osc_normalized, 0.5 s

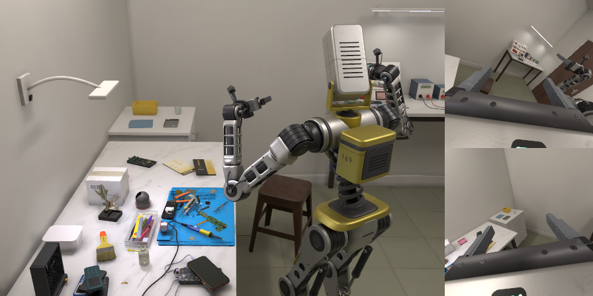R 376 -331 548, 99 14 -7, 15 -99 5, 110. L 404 145 456, 50 -87 -7, -79 -48 38, 110. Base. Camera -998 1120 991, 79 -46 -40, -50 -87 0

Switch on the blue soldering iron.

[0.000, 0.000, 0.000, 0.000, 0.000, 0.000, -1.00, 0.000, 0.000, 0.000, 0.000, 0.000, 0.000, -1.00, 0.273, 0.043, 0.493]
